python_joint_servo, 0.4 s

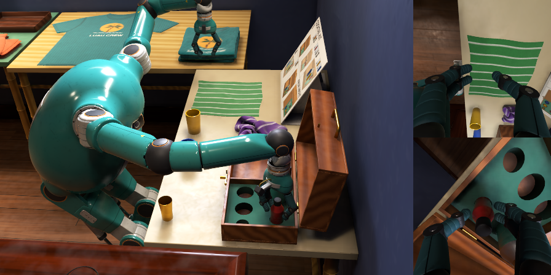R joints 119 69 -79 55 -81 94 53, 650 -386 874, 0 1 -100, -77 64 0, 42, tips 0 -30 145, 12 29 146, -12 30 147. L joints 126 123 -71 120 -65 105 30, 345 430 972, 0 0 -100, 100 1 0, 35, tips 0 27 145, 12 -26 146, -12 -26 146. Torso joints 327. Base. Camera 640 -1384 1825, -14 81 -57, 99 13 -6
right.servo_j([2.076, 1.206, -1.383, 0.961, -1.418, 1.646, 0.925])
right.gripper.move(0.042)
right.move_thumb(0.000, -0.030, 0.145)
right.move_index(0.012, 0.029, 0.146)
right.move_middle(-0.012, 0.030, 0.147)
left.servo_j([2.200, 2.152, -1.240, 2.097, -1.129, 1.839, 0.521])
left.gripper.move(0.035)
left.move_thumb(0.000, 0.027, 0.145)
left.move_index(0.012, -0.026, 0.146)
left.move_middle(-0.012, -0.026, 0.146)
torso.move(0.327)
base.move(0.000, 0.000, 0.000)

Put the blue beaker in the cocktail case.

right.servo_j([2.089, 1.205, -1.381, 0.953, -1.419, 1.660, 0.922])
right.gripper.move(0.048)
right.move_thumb(0.000, -0.033, 0.145)
right.move_index(0.012, 0.032, 0.146)
right.move_middle(-0.012, 0.033, 0.147)
left.gripper.move(0.036)
